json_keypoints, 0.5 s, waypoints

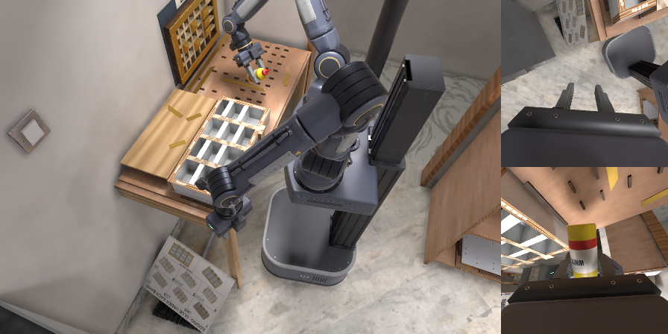R 323 -266 979, -51 34 -79, -55 -84 0, 43. L 279 425 1052, 0 -1 -100, -58 -81 1, 40. Base. Camera 151 770 1879, 12 -55 -83, -98 -19 -2
{"right": {"points": [384.2, -306.4, 1073.5, 340.3, -239.5, 978.7, 305.5, -292.3, 978.6]}, "left": {"points": [279.6, 425.5, 1171.7, 261.8, 400.4, 1051.9, 296.7, 448.9, 1051.5]}, "base": [0.0, 0.0, 0.000]}

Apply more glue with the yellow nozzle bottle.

{"right": {"points": [332.7, -372.2, 1045.4, 309.9, -270.7, 979.5, 260.9, -297.0, 979.4]}, "left": {"points": [279.6, 425.3, 1171.8, 261.7, 400.2, 1052.0, 296.6, 448.7, 1051.6]}, "base": [-0.1, 0.0, 0.000]}
